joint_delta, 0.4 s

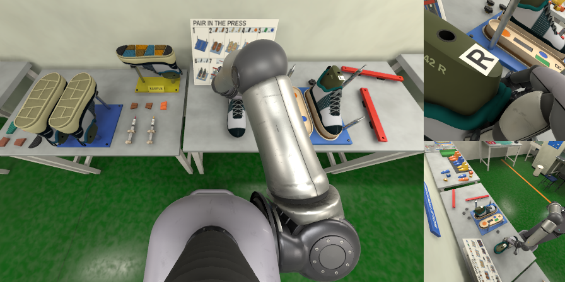R joints 119 -16 5 80 -59 -47 160, 592 -131 892, 37 0 -93, -1 -100 0, 60, tips 11 4 106, 18 77 106, 4 77 106, -11 76 103. Torso joints 792. Base. Head 0 66. Camera 113 -1 1441, 41 0 -91, 0 -100 0

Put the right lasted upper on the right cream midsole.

R527503507516507496489485t505534495i500479499m499491499r500496500 B500500500 E500500
